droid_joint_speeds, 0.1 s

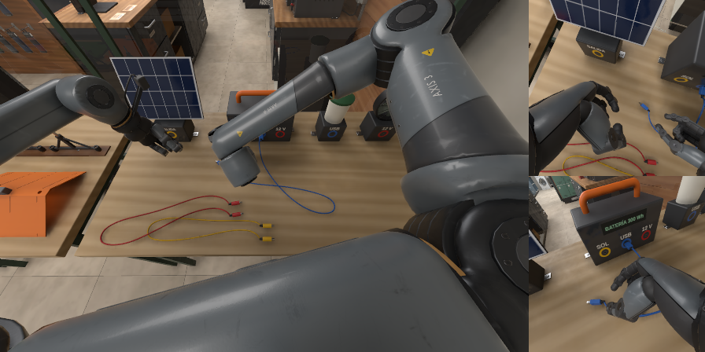R joints 96 42 -102 116 -133 72 2, 492 5 60, 40 53 -75, 56 -79 -26, 12, tips 17 27 123, 25 66 125, 6 44 75, -13 41 66. L joints 57 74 -57 98 -82 73 -107, 510 143 135, -40 -61 -69, -67 -32 67, 11, tips 17 -27 108, 26 -66 109, 6 -44 75, -13 -40 67. Torso joints 658. Base. Head -14 58. Camera 117 -17 547, 51 -13 -85, -24 -97 0

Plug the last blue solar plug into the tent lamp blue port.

[-0.07, -0.18, 0.01, -0.27, -0.01, -0.06, -0.06, 0.88, 0.000, 0.000, 0.000, 0.000, 0.000, 0.000, 0.000, 0.000, 0.000, 0.000, 0.000, 0.000, 0.00, 0.00, 0.00, -0.01, 0.00, 0.00, -0.01, 0.89, 0.000, 0.000, 0.000, 0.000, 0.000, 0.000, 0.000, 0.000, 0.000, 0.000, 0.000, 0.000, -0.001, 0.000, 0.000, 0.00, 0.00, 0.00]
